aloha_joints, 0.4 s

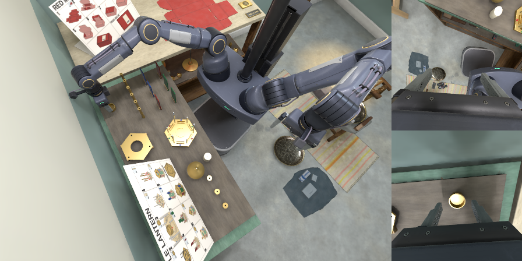R joints 16 58 11 39 -29 80 9, 644 -370 70, 0 0 -100, -26 -97 0, 66. L joints -26 -20 -21 103 -27 97 3, 266 341 305, 0 0 -100, 0 -100 0, 110. Torso joints 476. Base. Camera 662 223 908, -27 -20 -94, -70 71 5
[-0.453, -0.351, -0.364, 1.797, -0.475, 1.701, 0.056, 1.00, 0.279, 1.017, 0.188, 0.688, -0.513, 1.394, 0.155, 0.60, 0.476, 0.000, 0.000, 0.000]

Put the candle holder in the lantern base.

[-0.453, -0.351, -0.364, 1.797, -0.475, 1.701, 0.056, 1.00, 0.298, 1.052, 0.183, 0.719, -0.517, 1.329, 0.162, 0.60, 0.476, 0.000, 0.000, 0.000]
